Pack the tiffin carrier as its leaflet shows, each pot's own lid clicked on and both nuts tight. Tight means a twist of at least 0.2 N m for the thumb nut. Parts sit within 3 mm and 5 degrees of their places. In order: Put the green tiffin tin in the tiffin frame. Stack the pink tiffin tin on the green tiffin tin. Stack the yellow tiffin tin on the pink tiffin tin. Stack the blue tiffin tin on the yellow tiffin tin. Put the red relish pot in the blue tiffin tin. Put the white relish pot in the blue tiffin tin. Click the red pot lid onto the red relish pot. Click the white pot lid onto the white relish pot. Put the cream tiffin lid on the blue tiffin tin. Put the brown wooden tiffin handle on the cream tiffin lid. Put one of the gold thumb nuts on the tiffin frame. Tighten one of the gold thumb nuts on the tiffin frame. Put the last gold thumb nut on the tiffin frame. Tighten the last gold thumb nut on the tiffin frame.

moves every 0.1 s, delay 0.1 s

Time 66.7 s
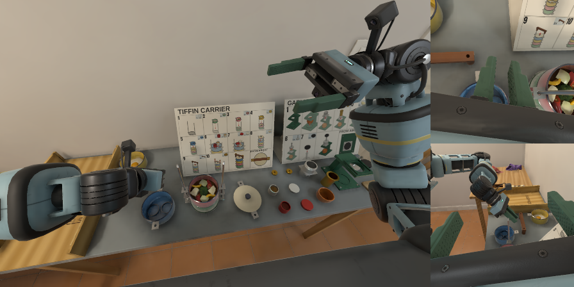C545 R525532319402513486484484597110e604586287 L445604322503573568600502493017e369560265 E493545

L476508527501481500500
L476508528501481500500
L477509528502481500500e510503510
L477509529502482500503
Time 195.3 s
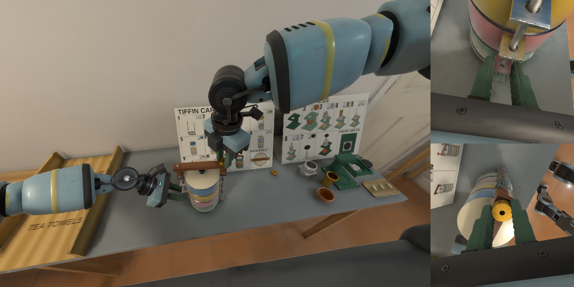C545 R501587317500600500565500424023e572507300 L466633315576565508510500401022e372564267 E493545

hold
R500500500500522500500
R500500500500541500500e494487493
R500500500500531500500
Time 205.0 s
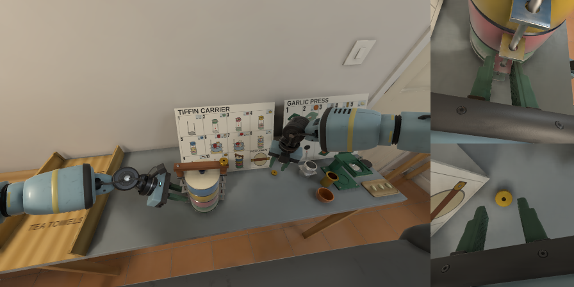C545 R563637345500600500592500461039e609544295 L466634315576565508510500401022e372565267 E493545

R500522500
R500512500
hold
hold
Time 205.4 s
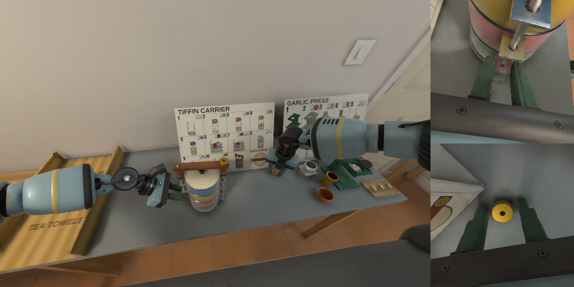C545 R563645345501600500592499461039e607549297 L466634315576565508510500400022e372564267 E493545

R500500500500500500461
R500500500
hold
hold
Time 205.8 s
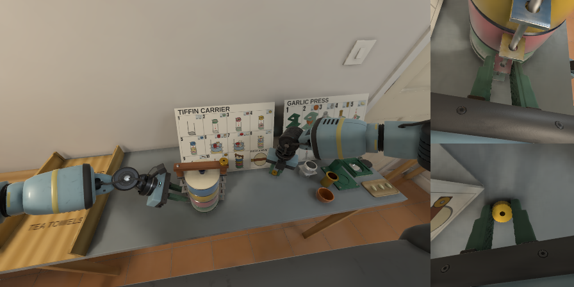C545 R564645345501600500592499461024e607549297 L466634315576565508510500400022e372564267 E493545

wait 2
R500494500
R500485500
R500470500
R500461500e508478493
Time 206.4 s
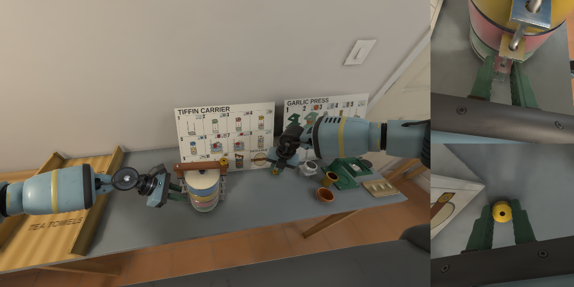C545 R563642345501600500592499461023e608547296 L466634315576565508510500401022e372564267 E493545

R500472499e504483496
Re502494498
hold
hold
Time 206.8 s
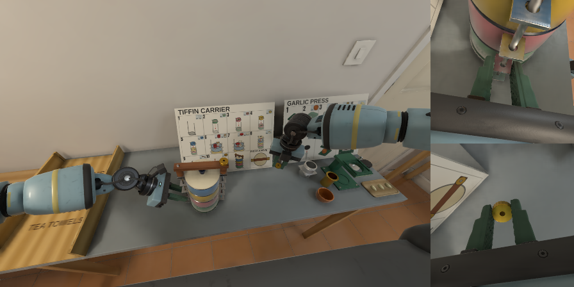C545 R563631344501600500592499461023e610541294 L467634315576564508510500400022e372564267 E493545

R484487501500492500500
R467476500500485500500
R460472500500482500500
R461473499500481500500
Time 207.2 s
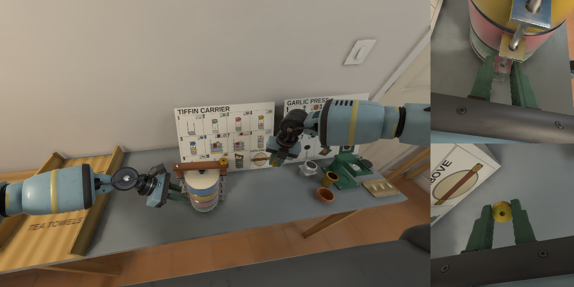C545 R557626345501600500596499471023e607539296 L466633315576565508510500401022e372564267 E493545

R463472499500481500500
R463473499500481500500
R462474498500481500500
R463475497500482500500e477487509
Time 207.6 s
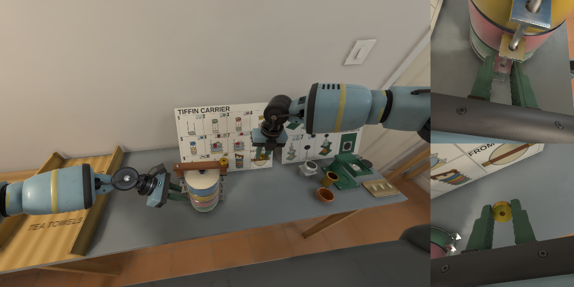C545 R542615344501600500600499496023e598534301 L466633315576565508510500401022e372564267 E493545

R464475495500482500500e477487508
R465476494500482500500e475488508
R465477493500481501500e476490507
R465478492500481501500e476490506
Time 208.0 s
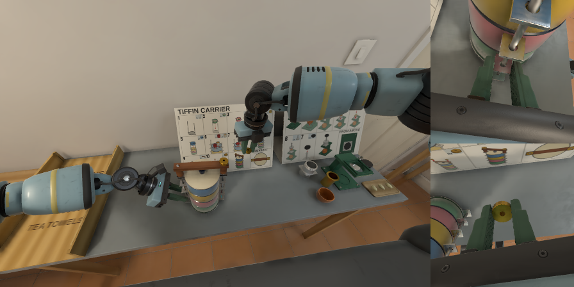C545 R524603342501600501596499527023e588529304 L466633315576565508510500401022e372564267 E493545

R463478489500482500500e474489505
R460477486500482500500
R459477484500481500500
R460479481499481500500
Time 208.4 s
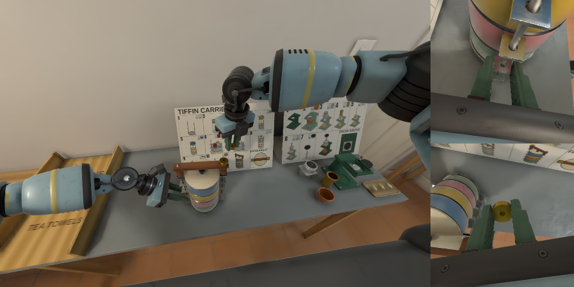C545 R508593338500600501585499553023e577524307 L466633315576565508510500401022e372564267 E493545

R462480479500482500500
R463482478500482500500
R463483476500481500500
R463483476500481501500
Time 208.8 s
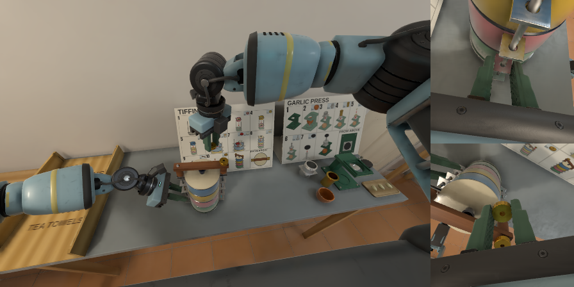C545 R491584329501600500566499575023e564521308 L467633315576565508510500401022e372564267 E493545

R463483476500481501500e470491496
R464485476500482500500e467492495
R469493479500485500500e471497496
R476502484499485500500
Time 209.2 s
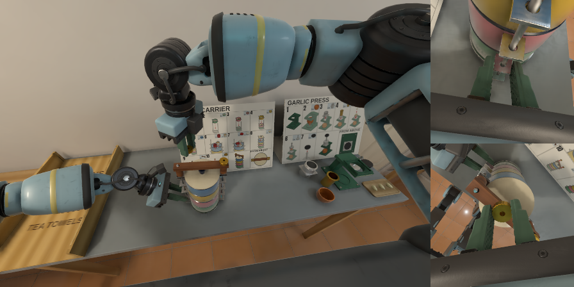C545 R476578320500600501546500589023e550517306 L466633314576565508510500401022e372564266 E493545

R487504492499473500500
R496501497500459501500
R500500500501453501500
R501500500501452500500
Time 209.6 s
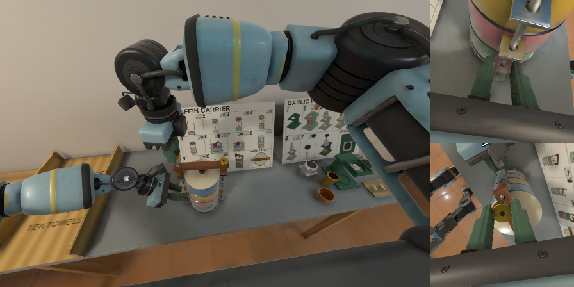C545 R468577314500600500512500599023e544520306 L467633314576565508510500401022e372564266 E493545

R500500500500452500500e500506502
R500501500500452500500
R500500501500451500500
R500500500500451500500
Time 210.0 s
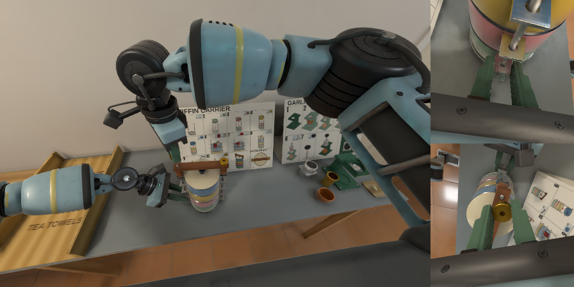C545 R468577314500600500436500577023e545523307 L467633315576565508510500401022e372564267 E493545

R500500500501451500500
R500500500501451500500
R500500500500452499500e498505501
R500500500500452500500
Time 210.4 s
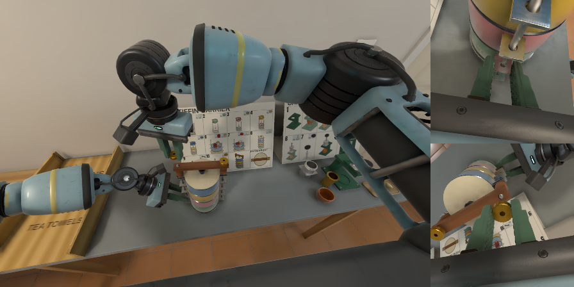C545 R468577314500600500401500514023e545527308 L466633315576565508510500401022e372564266 E493545

R500500500500452500500
R500499500501451500500
R500500500501451500500e500502500
R500500500500455500500
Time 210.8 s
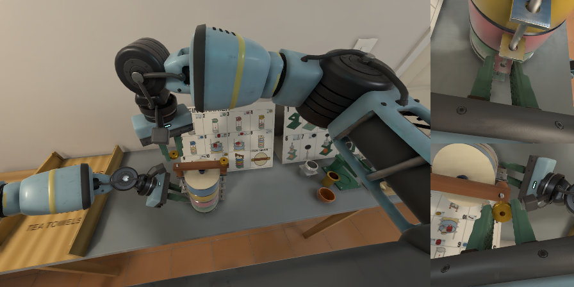C545 R468577314500600500417500444023e544529309 L467632314576565508510500401022e371564266 E493545

R500500500500472500500
R500502499500490500500
R500499500
hold
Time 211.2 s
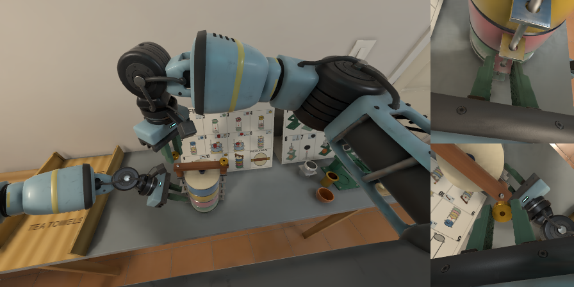C545 R468578314500600500449500414023e544531309 L466634315576565508510500401022e372564267 E493545

R500501500
R501507499
R501514499
R501516500
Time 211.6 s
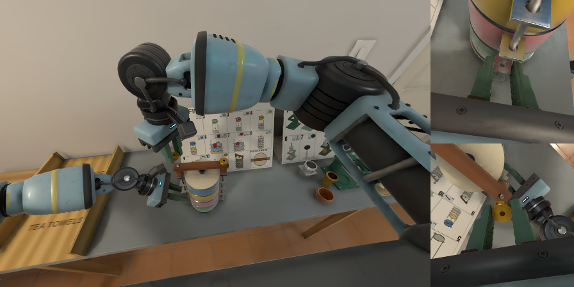C545 R468579314500600500449500414023e544532310 L466634315576565508510500401022e372564267 E493545

R501514500
R501509499
R500505499
R499504500
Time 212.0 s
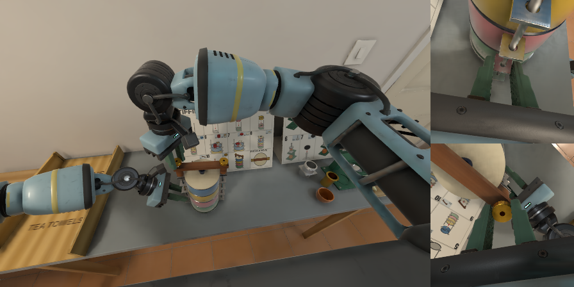C545 R468585314500600500449500414023e545535310 L466634315576565508510500401022e372564267 E493545

R499505500
R500504500
hold
hold
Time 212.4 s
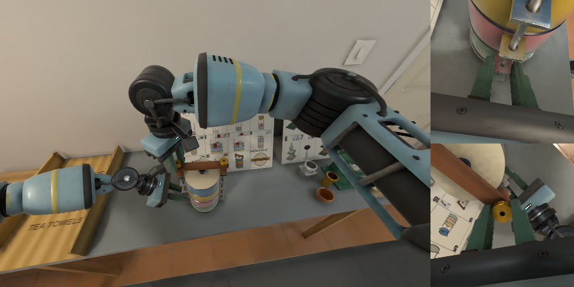C545 R468587314500600500449500414023e545536310 L466634315576565508510500401022e372564267 E493545

R500501500500523500500
R500501500499546500500
R500501500499554500500
R500501500500555500500
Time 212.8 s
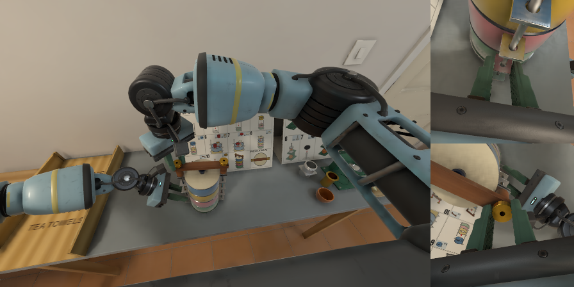C545 R468587314500600500423500436023e545535310 L466634315576565508510500400022e372564267 E493545

R500501500500554500500e501492499
R501501500499554500500
R501501500499555500500
R501501501499555500500
